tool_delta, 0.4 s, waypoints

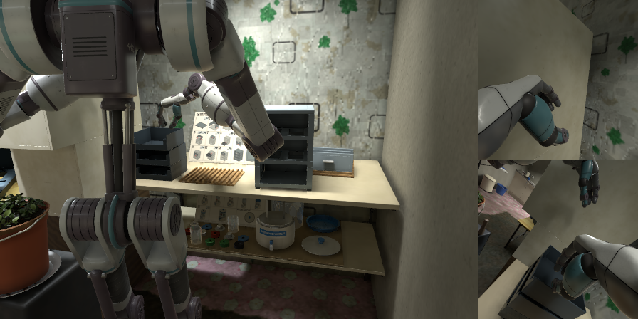R -335 241 1498, -24 95 21, -93 -29 23, 18, tips 22 41 151, 30 79 153, 6 79 153. L -560 37 1517, 15 60 78, 70 49 -51, 56, tips 22 -20 153, 30 -96 155, 6 -96 154. Base. Camera 1253, -1 27 96, 100 3 0

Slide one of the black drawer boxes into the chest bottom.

R500500500500500500511t499493503i500504502m500503502 L500500500500500500501t500500500m500500501 B500500500
